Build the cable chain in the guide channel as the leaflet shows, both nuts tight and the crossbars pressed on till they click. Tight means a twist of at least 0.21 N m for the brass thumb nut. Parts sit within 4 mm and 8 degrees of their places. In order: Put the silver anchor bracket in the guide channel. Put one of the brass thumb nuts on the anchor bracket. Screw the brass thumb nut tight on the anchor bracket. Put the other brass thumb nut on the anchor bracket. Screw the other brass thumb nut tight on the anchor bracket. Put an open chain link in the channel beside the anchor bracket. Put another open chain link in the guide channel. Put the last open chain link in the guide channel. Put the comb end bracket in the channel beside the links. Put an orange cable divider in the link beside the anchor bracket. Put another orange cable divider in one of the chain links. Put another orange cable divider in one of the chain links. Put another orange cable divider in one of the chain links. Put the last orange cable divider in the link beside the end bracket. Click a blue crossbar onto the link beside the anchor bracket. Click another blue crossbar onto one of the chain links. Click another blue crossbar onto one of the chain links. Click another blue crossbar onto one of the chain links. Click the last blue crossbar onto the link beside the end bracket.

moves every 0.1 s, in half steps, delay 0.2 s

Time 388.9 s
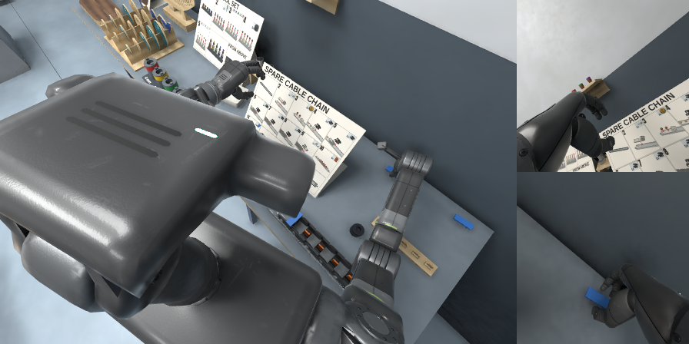C563 R620702353500600500569500572020t515522624i515571626m506544574r490540566l479539560e566664266 L492624384550571550450571450041t515481624i524425625m506426625r490460566l478461559e384639341

hold
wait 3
R499496496
hold
hold
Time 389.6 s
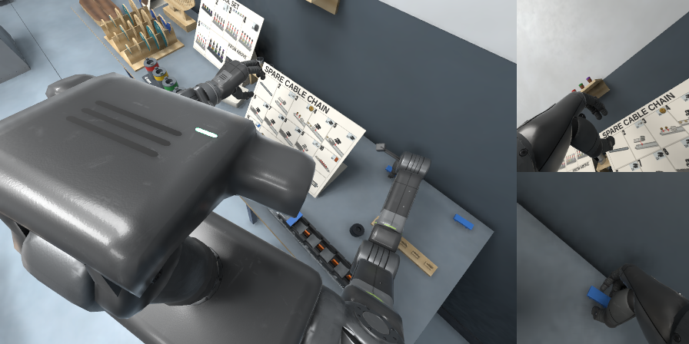C563 R620703353500600500569500572020t515522624i515571626m506544574r490540566l479539560e566664266 L492624384550571550450571450041t515481624i524425625m506426625r490460566l478461559e384639341

hold
Rt500505500i500494500
hold
Rt500505500i500494500
Rt500504500i500494500
